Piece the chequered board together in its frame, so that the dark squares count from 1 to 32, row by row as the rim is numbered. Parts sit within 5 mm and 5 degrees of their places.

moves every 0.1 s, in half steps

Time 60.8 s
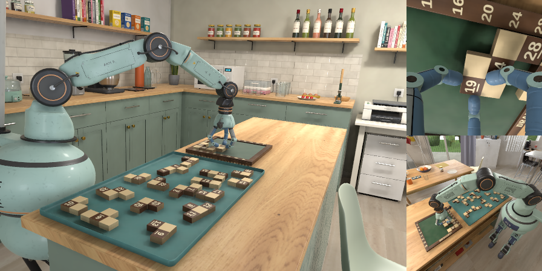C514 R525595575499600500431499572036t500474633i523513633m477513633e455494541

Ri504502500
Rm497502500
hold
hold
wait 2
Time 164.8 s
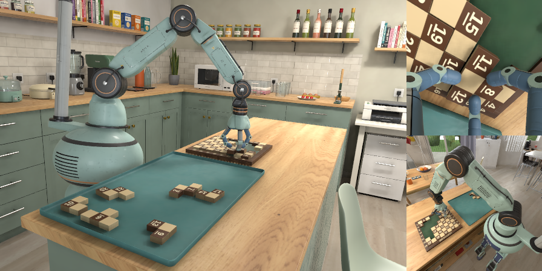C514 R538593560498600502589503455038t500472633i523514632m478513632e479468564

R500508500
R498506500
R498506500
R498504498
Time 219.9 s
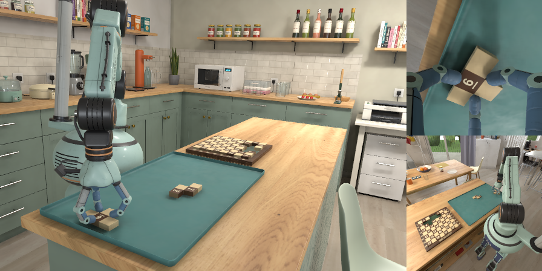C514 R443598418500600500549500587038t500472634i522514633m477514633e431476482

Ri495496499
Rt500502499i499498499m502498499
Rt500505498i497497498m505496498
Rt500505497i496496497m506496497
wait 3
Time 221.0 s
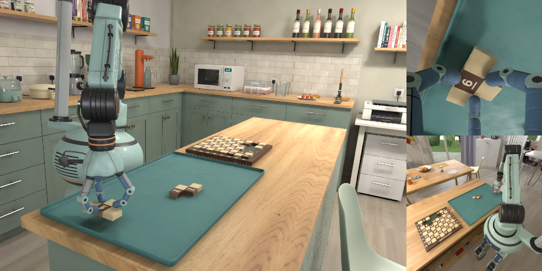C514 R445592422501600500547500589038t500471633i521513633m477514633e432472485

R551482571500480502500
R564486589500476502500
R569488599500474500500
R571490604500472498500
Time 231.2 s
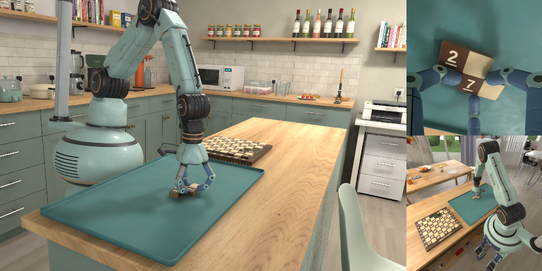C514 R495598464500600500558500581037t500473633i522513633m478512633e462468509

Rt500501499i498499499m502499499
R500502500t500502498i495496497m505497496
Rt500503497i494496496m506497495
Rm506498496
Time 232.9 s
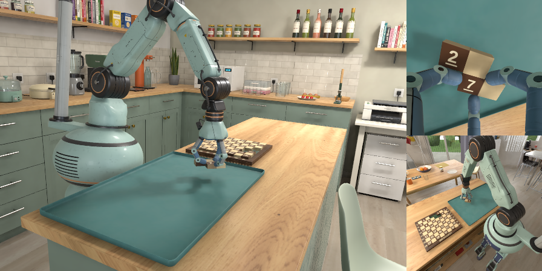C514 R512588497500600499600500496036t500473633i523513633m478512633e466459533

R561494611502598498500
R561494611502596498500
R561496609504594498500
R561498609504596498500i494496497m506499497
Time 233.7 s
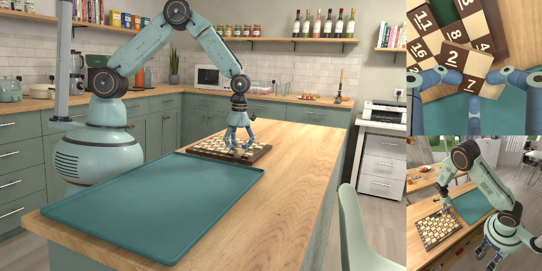C514 R538587545500600499509499400036t500473632i523513633m479513633e476464558

R555506599502586500500
R548508586502576498500
R539510572502564498500
R529510555502550498500
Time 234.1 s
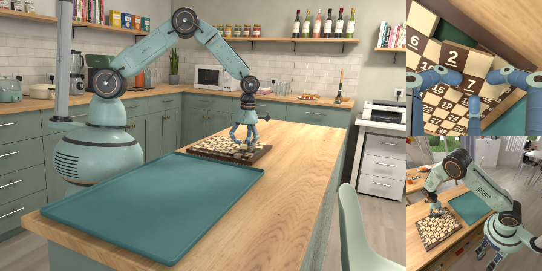C514 R548588565499600499453499412036t500473632i523513633m479513633e481470566

R520512537502534498500
R513512521502518498500
R504508508500508500500
hold
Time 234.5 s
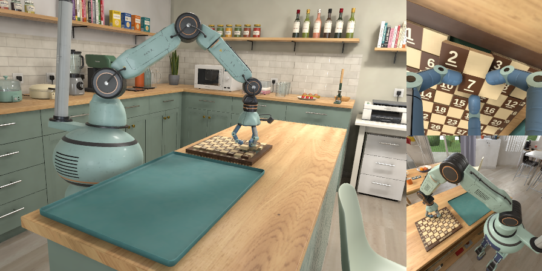C514 R551591570499600500439499421036t500473632i523513633m479513633e483473569

hold
hold
hold
R500502500500502498500
R500506500498504498500
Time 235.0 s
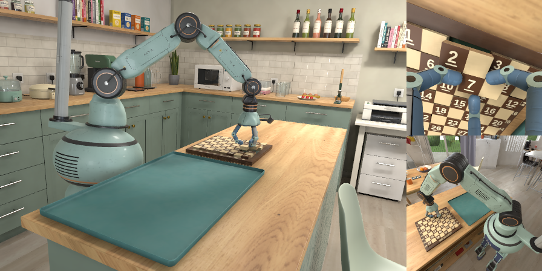C514 R551591570500600500438500422036t500473632i523513633m479513633e483473569

R500506502498504498500
R500506502t500503499i493497496m505499498
R500506500
R498506500
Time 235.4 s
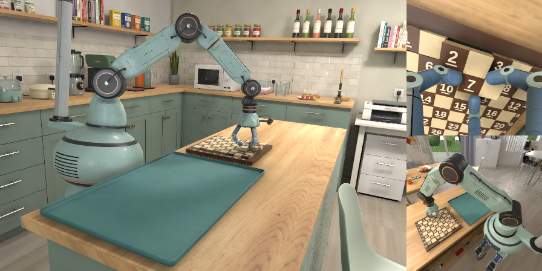C514 R551592570501600499437500423036t500473633i523513633m479513633e483474569

R498506500
R500508500
R500512500
R500512500
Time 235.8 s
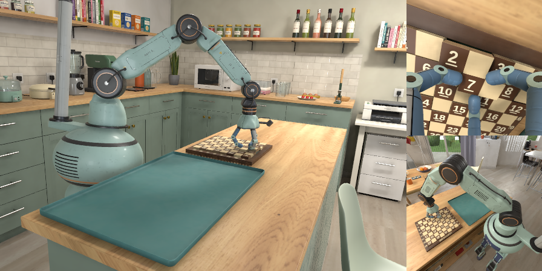C514 R551594570501600499437500423036t500473633i523513633m479513633e484474569

R500508500
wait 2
R500500500
hold
Rt500501499i496498498m503499499
Rt500500499i499500500m501500500
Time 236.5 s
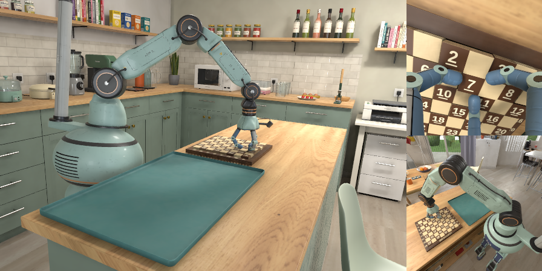C514 R551595570501600499437500423036t500473633i523513633m478513633e484475569

Rt500498500i502501500m498501500
Rt500495500i504502500m496502500
Ri505503500m494503500
hold
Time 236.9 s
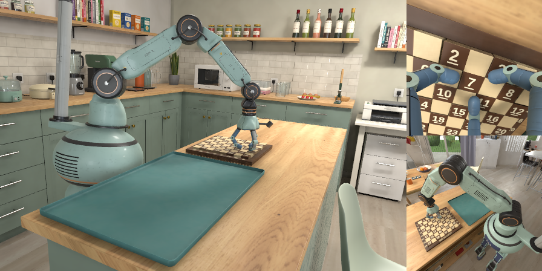C514 R551595570501600499437500423045t500469632i527515633m474515633e484475569

Ri502501499
hold
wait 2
R500492500
R500478500
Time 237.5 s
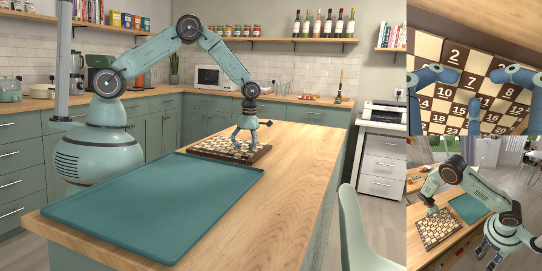C514 R551594570501600499437500423048t500468632i528516632m472516633e484475569

R492464500
R478454497
R458440496
R438428495
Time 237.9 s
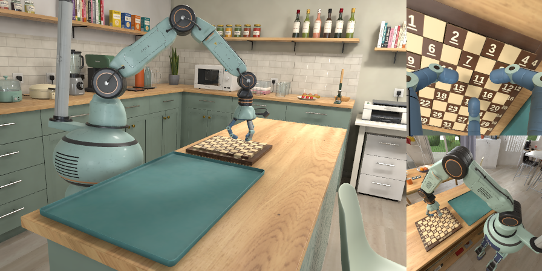C514 R544583570501600499437500423048t500468632i528516632m472516633e478467569

R422422492
R414422492
R410424492
R408426492
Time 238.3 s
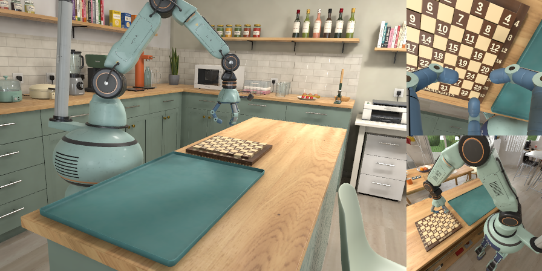C514 R526566568502600499437500423048t500468632i528516632m472516633e459451568

R410432492502500504500
R418442494
R428454495
R440466495
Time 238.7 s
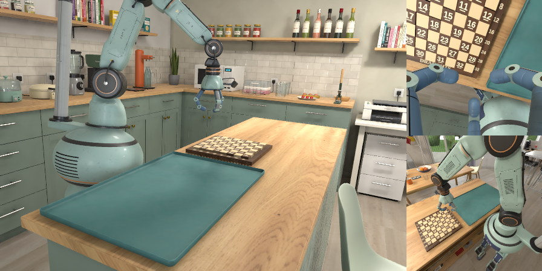C514 R509554566501600500437501423048t500468632i528516632m472516633e439441567

R456482496
R472496497
R486502497
R496502500
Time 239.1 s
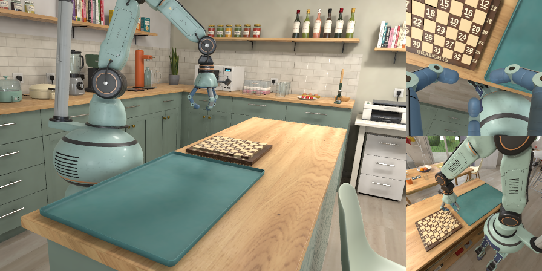C514 R504553565500600500437500423048t500468632i528516632m472516633e432439567

hold
hold
hold
hold
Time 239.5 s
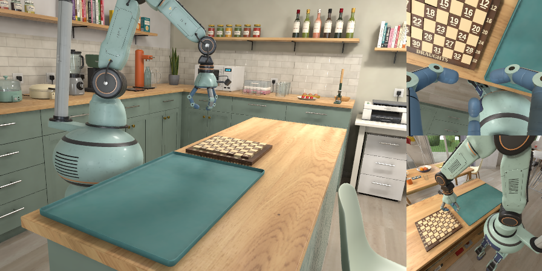C514 R504553566500600500437500423048t500468632i528516632m472516633e432439567

hold
hold
hold
hold
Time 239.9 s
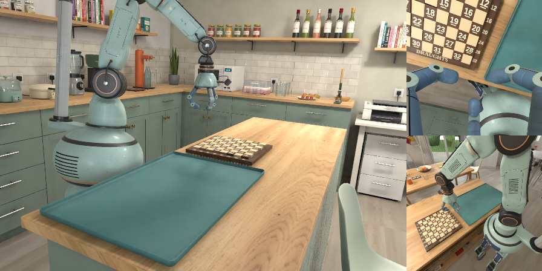C514 R504553566500600500437500423048t500468632i528516632m472516633e432439567

done
